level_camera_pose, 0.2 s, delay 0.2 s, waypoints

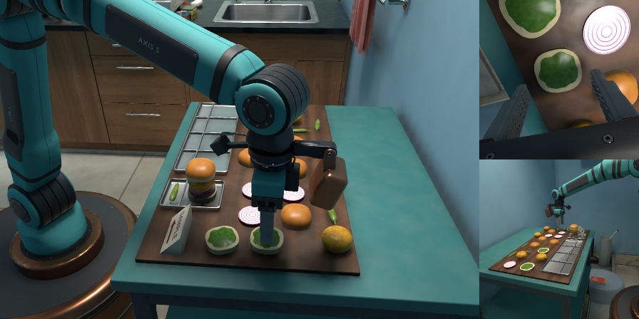R 44 452 499, 0 100 0, 15 0 99, 68. Base. Camera 518, -1 55 84, 100 1 0
R511613375500600500515500599068 B500500500

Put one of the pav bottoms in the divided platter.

R511618375500600500515500599068 B501499500
